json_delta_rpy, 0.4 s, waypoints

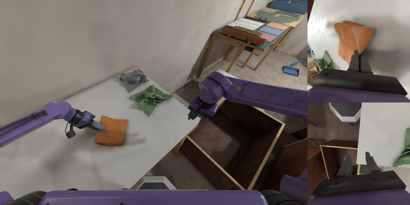R 396 -195 962, 0 1 -100, 56 83 0, 40. L 404 291 851, 0 -53 -85, 0 85 -53, 9. Base. Head 0 52. Camera 126 0 1428, 62 0 -78, 0 -100 0

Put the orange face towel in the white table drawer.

{"right": {"position": {"x": 0.7, "y": -0.3, "z": 0.0}, "rotation": {"roll": -0.3, "pitch": 0.3, "yaw": 0.0}}, "left": {"position": {"x": 0.0, "y": 37.0, "z": -18.0}, "rotation": {"roll": -8.4, "pitch": 0.1, "yaw": 0.4}, "grip": 0.05}, "base": {"forward": 0.5, "left": 0.0, "turn_left": 0.0}, "head": {"pan": 0.1, "tilt": 0.0}}
